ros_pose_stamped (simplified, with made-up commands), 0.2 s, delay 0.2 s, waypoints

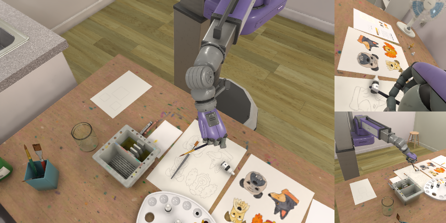R 348 -547 96, 3 5 -100, 90 -43 1, 0, tips 18 43 103, 19 57 103, 7 32 70, -8 28 64, -17 31 57. Camera 537 -928 828, -43 39 -81, 69 72 -3
pose: {position: {x: 0.3482, y: -0.5473, z: 0.0962}, orientation: {x: -0.846, y: -0.532, z: -0.028, w: 0.013}}
gripper: {position: 0.0000}
thumb: {thumb_x: 0.0175, thumb_y: 0.0430, thumb_z: 0.1030}
index: {index_x: 0.0192, index_y: 0.0569, index_z: 0.1030}
middle: {middle_x: 0.0067, middle_y: 0.0322, middle_z: 0.0701}
ring: {ring_x: -0.0076, ring_y: 0.0281, ring_z: 0.0640}
little: {little_x: -0.0172, little_y: 0.0309, little_z: 0.0566}

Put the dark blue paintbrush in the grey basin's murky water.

pose: {position: {x: 0.3383, y: -0.5613, z: 0.1138}, orientation: {x: -0.884, y: -0.462, z: -0.058, w: 0.029}}
thumb: {thumb_x: 0.0183, thumb_y: 0.0474, thumb_z: 0.1000}
index: {index_x: 0.0203, index_y: 0.0537, index_z: 0.1011}
middle: {middle_x: 0.0066, middle_y: 0.0321, middle_z: 0.0706}
ring: {ring_x: -0.0078, ring_y: 0.0282, ring_z: 0.0637}
little: {little_x: -0.0168, little_y: 0.0310, little_z: 0.0571}
